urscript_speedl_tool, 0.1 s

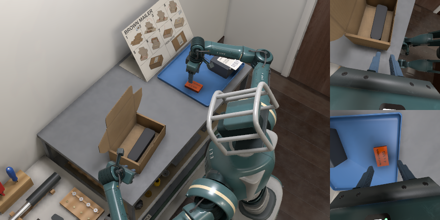R 167 1561 1370, -1 100 0, -45 0 -89, 66. L -123 1546 838, 29 78 55, 88 1 -48, 26. Base. Camera 1666, 1 80 60, 100 -2 0

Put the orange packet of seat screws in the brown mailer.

speedl(in_tool([-0.004, -0.012, 0.008, 0.00, 0.00, 0.00]), a=5) # right
rq_move(101) # right
speedl(in_tool([0.000, 0.000, 0.000, 0.00, 0.00, 0.00]), a=5) # left
rq_move(194) # left
set_base([0.000, 0.000, 0.00])
